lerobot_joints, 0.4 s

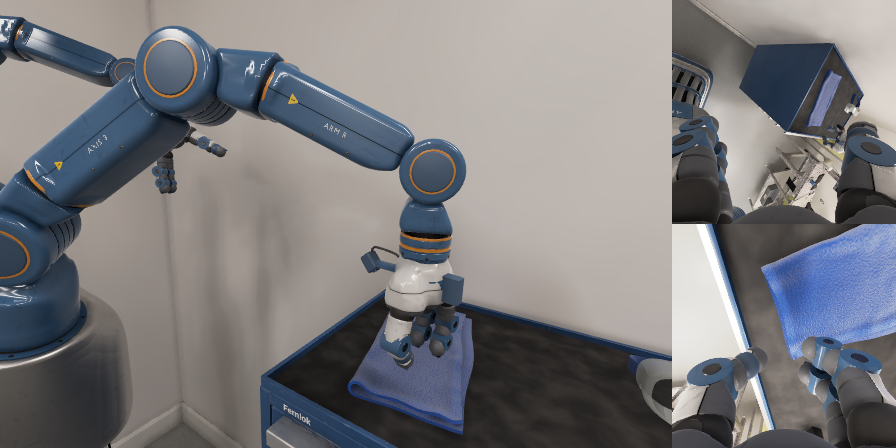R joints 41 31 -30 70 8 65 -57, 283 -672 1067, 0 0 -100, 98 -19 0, 30, tips 0 -27 116, 15 25 117, -15 26 118. L joints -58 9 -15 114 4 38 163, 339 -117 1261, 23 -53 -82, 50 -66 56, 115, tips 0 72 116, 15 -71 117, -15 -71 117. Torso joints 246. Camera -103 -807 1305, 81 55 -21, 57 -82 2
{"right_j1.pos": 41.2, "right_j2.pos": 30.7, "right_j3.pos": -30.4, "right_j4.pos": 69.7, "right_j5.pos": 7.8, "right_j6.pos": 64.6, "right_j7.pos": -57.0, "right_grip.pos": 26, "right_thumb_x.pos": 0.0, "right_thumb_y.pos": -27.1, "right_thumb_z.pos": 116.0, "right_index_x.pos": 15.1, "right_index_y.pos": 25.3, "right_index_z.pos": 117.2, "right_middle_x.pos": -15.2, "right_middle_y.pos": 25.7, "right_middle_z.pos": 117.9, "left_j1.pos": -58.4, "left_j2.pos": 9.4, "left_j3.pos": -15.2, "left_j4.pos": 114.4, "left_j5.pos": 3.8, "left_j6.pos": 38.3, "left_j7.pos": 163.2, "left_grip.pos": 100, "left_thumb_x.pos": 0.0, "left_thumb_y.pos": 72.0, "left_thumb_z.pos": 115.6, "left_index_x.pos": 15.2, "left_index_y.pos": -70.6, "left_index_z.pos": 117.3, "left_middle_x.pos": -15.2, "left_middle_y.pos": -70.6, "left_middle_z.pos": 117.3, "t1.pos": 246.3}

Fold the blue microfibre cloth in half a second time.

{"right_j1.pos": 41.7, "right_j2.pos": 26.6, "right_j3.pos": -26.4, "right_j4.pos": 77.3, "right_j5.pos": 3.3, "right_j6.pos": 60.3, "right_j7.pos": -75.7, "right_grip.pos": 26, "right_thumb_x.pos": 0.0, "right_thumb_y.pos": -26.8, "right_thumb_z.pos": 116.2, "right_index_x.pos": 15.2, "right_index_y.pos": 26.1, "right_index_z.pos": 117.6, "right_middle_x.pos": -15.3, "right_middle_y.pos": 25.8, "right_middle_z.pos": 117.9, "left_j1.pos": -58.4, "left_j2.pos": 9.4, "left_j3.pos": -15.2, "left_j4.pos": 114.4, "left_j5.pos": 3.8, "left_j6.pos": 38.3, "left_j7.pos": 163.2, "left_grip.pos": 100, "left_thumb_x.pos": 0.0, "left_thumb_y.pos": 72.0, "left_thumb_z.pos": 115.6, "left_index_x.pos": 15.2, "left_index_y.pos": -70.6, "left_index_z.pos": 117.3, "left_middle_x.pos": -15.2, "left_middle_y.pos": -70.6, "left_middle_z.pos": 117.3, "t1.pos": 246.3}
